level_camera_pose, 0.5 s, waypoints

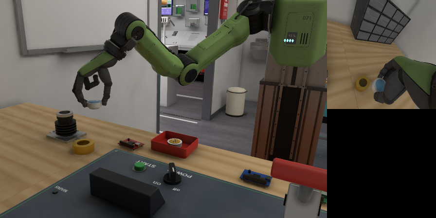R -187 204 718, 1 100 0, -99 1 -17, 34, tips 15 22 124, 24 71 125, 6 71 125, -10 43 56. Camera 1185, 1 30 96, 100 -2 0
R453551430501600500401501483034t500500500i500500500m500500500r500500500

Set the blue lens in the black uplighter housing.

R429552442500600500400500496020t501521495i499490498m500489497
